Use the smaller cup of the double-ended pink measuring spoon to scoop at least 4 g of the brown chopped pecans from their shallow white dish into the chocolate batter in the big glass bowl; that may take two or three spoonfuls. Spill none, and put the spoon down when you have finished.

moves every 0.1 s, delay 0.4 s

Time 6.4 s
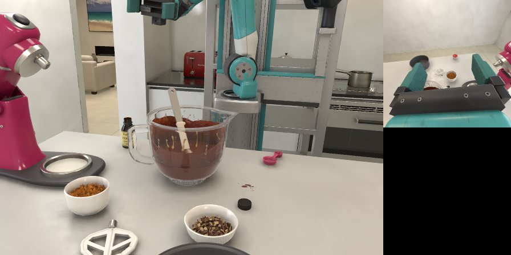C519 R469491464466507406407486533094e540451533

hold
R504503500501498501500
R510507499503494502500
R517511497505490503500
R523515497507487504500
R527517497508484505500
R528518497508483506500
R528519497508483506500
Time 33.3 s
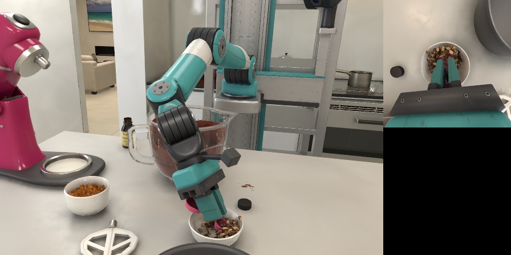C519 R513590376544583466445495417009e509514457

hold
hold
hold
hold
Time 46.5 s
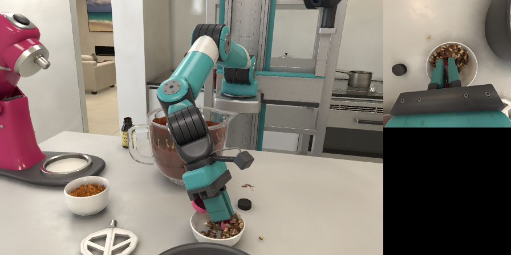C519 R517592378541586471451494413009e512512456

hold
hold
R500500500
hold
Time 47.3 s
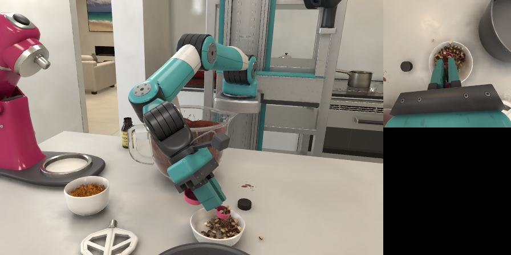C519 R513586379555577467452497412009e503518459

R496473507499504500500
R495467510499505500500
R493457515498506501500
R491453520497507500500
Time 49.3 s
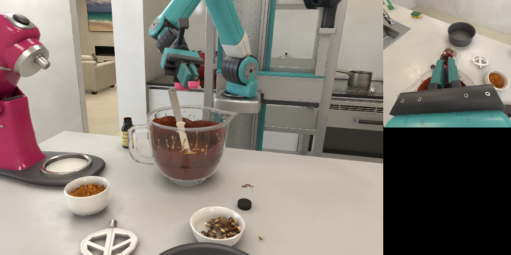C519 R499532431528536411408485465009e511461511

R499494504488504519500
R499498502492498539500
R501500500494496550500
R501500499494495553500
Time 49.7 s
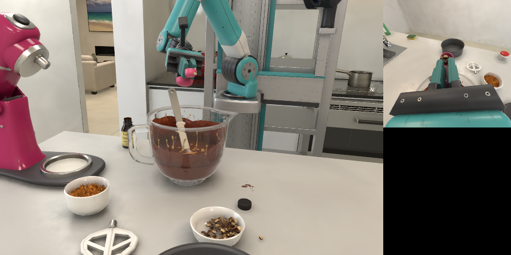C519 R498528436515514402403485483009e506463514

R500500499494495552500
R500500500494496553500
R500500500494496553500
R501500500494496553500
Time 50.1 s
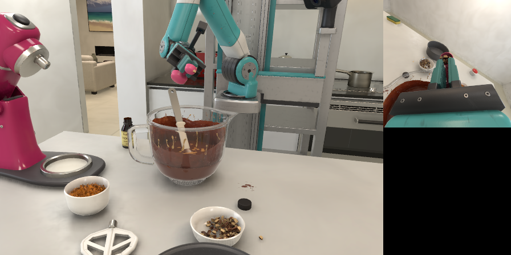C519 R498527437511508401427433486009e503464513

R500500500494496553500
R500500500495496553500
R500500500495496553500
R501500500494496553500
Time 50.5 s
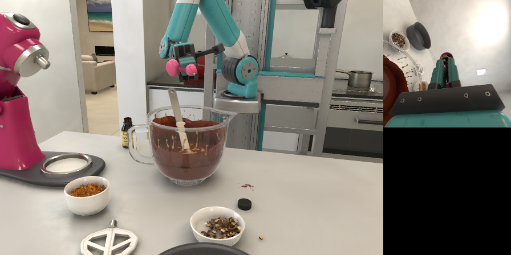C519 R498527437512508401495400492009e503464513

R500500500494496552500
R500500500494496554500
R500500500494496554500
R503500499495495548500
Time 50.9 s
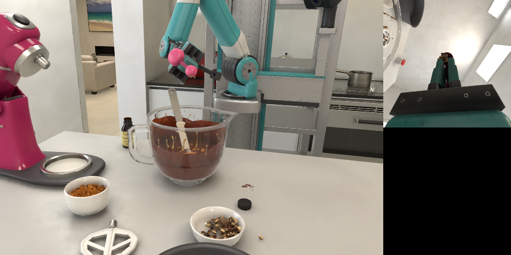C519 R498527437512508401566425502009e503464513

R518500493496492531500
R528500488498491512500
R506500497500499502500
R482500509500505500500
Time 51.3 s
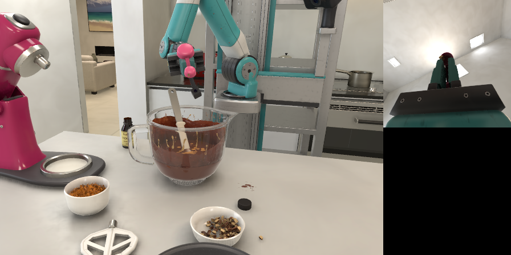C519 R498527437512508401599493511009e503464513

R494500504500501499500
R518500492500495499500
R506500497500499500500
R479500509500506500500
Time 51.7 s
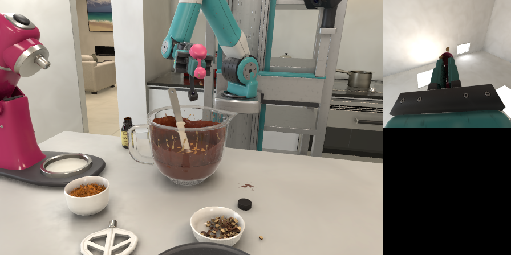C519 R503527435516508402598512517009e505464510

R476500511500507500500
hold
R499500500
hold
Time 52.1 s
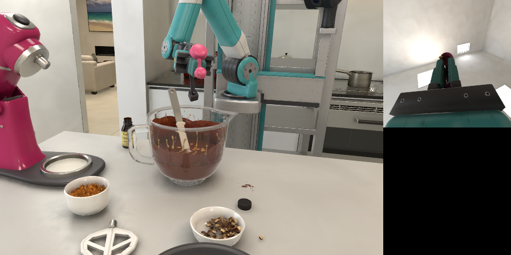C519 R503527435516508402598512517009e505464510

hold
hold
hold
hold
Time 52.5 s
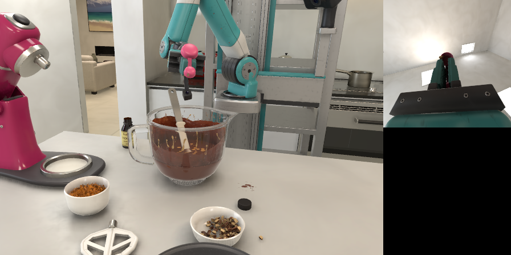C519 R498527437511508401599512512009e503464513

hold
R500499500502501478500
R500499500505503455500
R500500500506504445500
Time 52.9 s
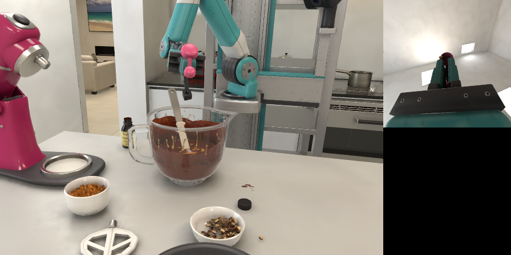C519 R498527437511508401599512512009e503464513

R500500500506505445500
R500500500506504445500
R501500500506504445500
R500500500506504445500
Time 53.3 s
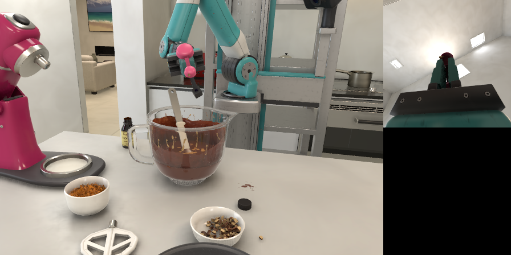C519 R498527437512508401595471509009e503464513

R500500500506504445500
R500500500506504445500
R500500500506504446500
R500500500507504444500
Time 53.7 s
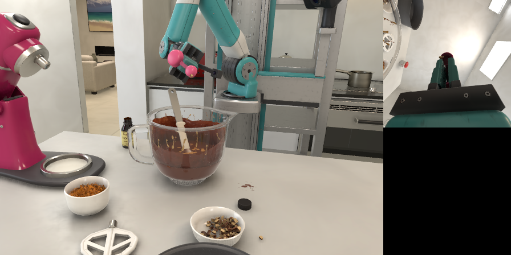C519 R498527437512508401545411498009e503465513

R500501499507504449500
R501506492510503470500
R502512483514501492500
R502514478516499504500
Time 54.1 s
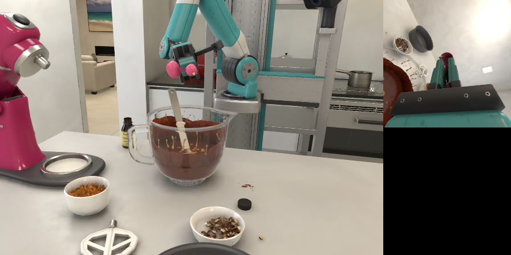C519 R498527437512508401466407489009e503465513

R501516476518499507500
R501517476519500507500
R502517476519500506500
R502516476519500506500
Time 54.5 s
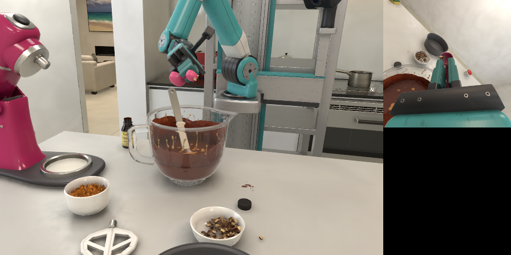C519 R499530432513520403436427477009e507463512

R502517475519500507500
R503516476518501507500
R503516476518502507500
R503516476518502507500
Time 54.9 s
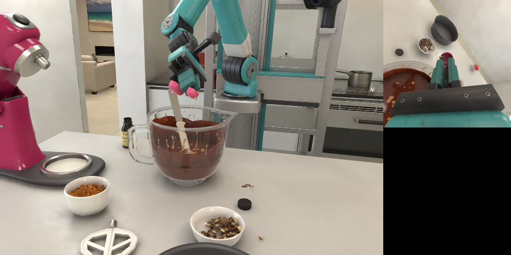C519 R499537422511546412443430457009e517459509

R503517475518501507500
R503519475518501507500
R504520476518502508500
R505522477518503507500
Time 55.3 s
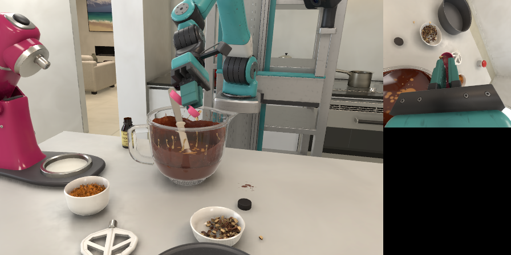C519 R501544411504569427449439440009e523460502

R506526477518504507500
R505530478518504507500
R506532478517504507500
R505535479517505507500
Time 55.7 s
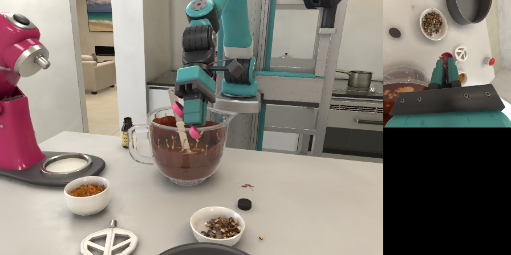C519 R502552401494585448453452426009e526465490

R506537479517505507500
R506537481515504507500
R505534484513503506500
R504527488509503504500
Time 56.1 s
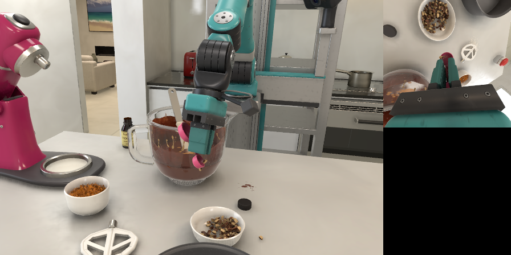C519 R504565391483595472452467419009e530477473

R503518492505502503500
R502509495502501502500
hold
hold
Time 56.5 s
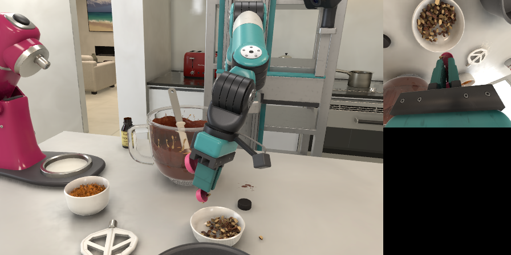C519 R507580384473596494449481416009e535498456

hold
hold
hold
R500507500501501503500
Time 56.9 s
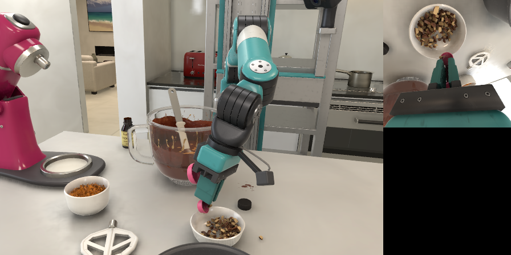C519 R507584382471596498448482416009e537506452

R501515500501501506500
R502520499501501507500
R502517499499501507500
R503518499499501505500
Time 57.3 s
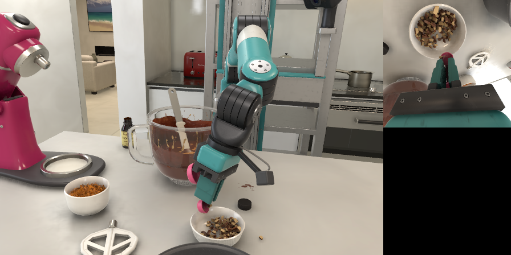C519 R507584382471596498448482416009e537506452

R504515498499501504500
R507511496499501502500
R512507493498500501500
R515506492
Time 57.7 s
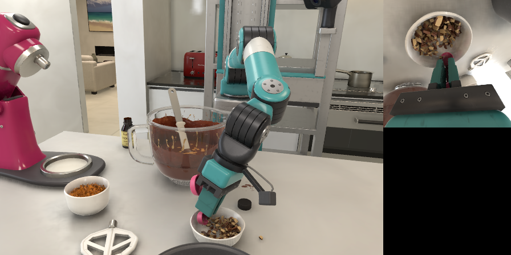C519 R508592382462592499449477417009e541513449

R517503490498500498500
R514501491495500492500
R509500494492500486500
R504499497491500483500
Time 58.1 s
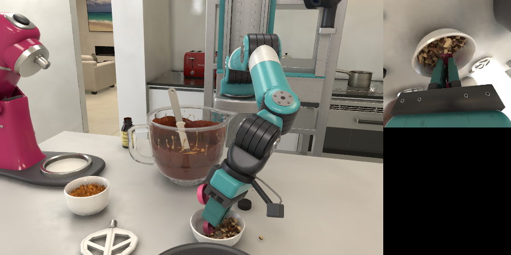C519 R512596380459591497449474418009e544517448

R503499498491500482500
R502498499491500482500
R501497499491500482500
R501497500491500482500
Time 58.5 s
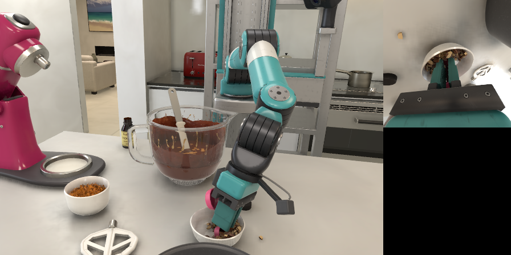C519 R516596377471595490445475420009e543515449

R500497500491500482500
R499496500491500482500
R499496500491499482500
R498495501491498482500
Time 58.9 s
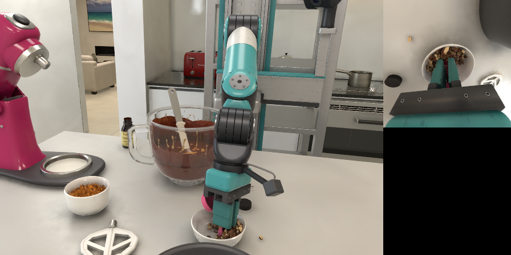C519 R517595376496597477439479423009e532506453

R497494501492498482500
R495491502492497483500
R494487502493496484500
R493485503495496487500
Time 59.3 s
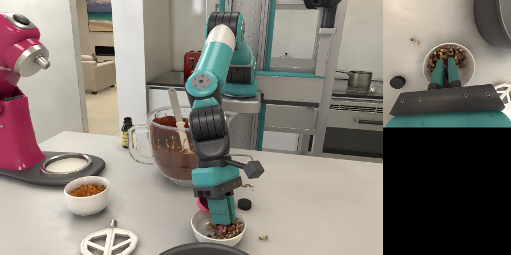C519 R517594376521591465435486425009e521504456

R494486503497496492500
R497492503498498496500
hold
hold
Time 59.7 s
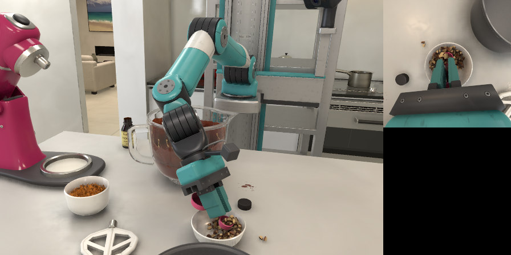C519 R515590377541581458435493424009e510508459

hold
hold
hold
hold
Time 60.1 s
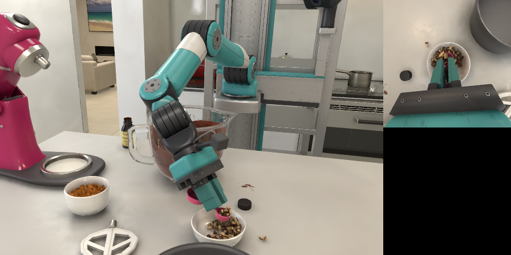C519 R514586378548576457437496422009e506509460

R500499500
R499493501501501499500
R498485502501502497500
R497475505501504495500
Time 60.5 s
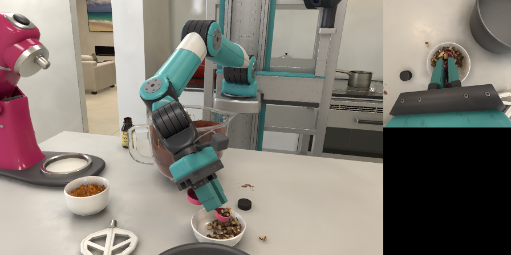C519 R514586378548576457437496422009e506510460

R496467509501507493500
R493458513500508492500
R491453517499509492500
R490452522498509494500
